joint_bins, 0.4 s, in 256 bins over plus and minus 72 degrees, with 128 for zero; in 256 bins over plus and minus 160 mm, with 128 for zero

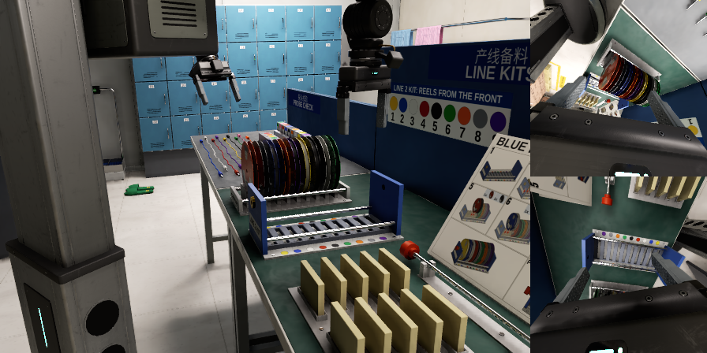R joints 103 52 -122 131 -68 -8 89, 386 -336 270, 0 0 -100, -97 24 0, 110. L joints 92 42 -107 95 -55 24 43, 525 215 292, -12 -48 -87, 97 -24 0, 110. Torso joints 924. Base. Camera -412 -714 413, 75 61 -28, 62 -78 -3

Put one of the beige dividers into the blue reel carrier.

128 127 128 128 128 128 128 255 128 128 128 127 128 129 127 255 128 128 128 105
